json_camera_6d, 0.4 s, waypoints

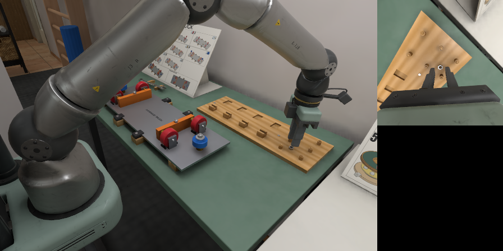R 311 39 678, -2 84 55, -10 54 -83, 26. Base. Camera 423, 1 -84 -55
{"arm": {"position": [0.311, 0.039, 0.678], "rotation": [0.995, 0.069, -0.078, -0.103, 0.542, -0.834], "gripper": 0.026}, "base": [0.000, 0.000, 0.000]}

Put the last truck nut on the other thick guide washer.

{"arm": {"position": [0.310, 0.060, 0.691], "rotation": [0.995, 0.059, -0.077, -0.097, 0.548, -0.831], "gripper": 0.026}, "base": [0.000, 0.000, 0.000]}
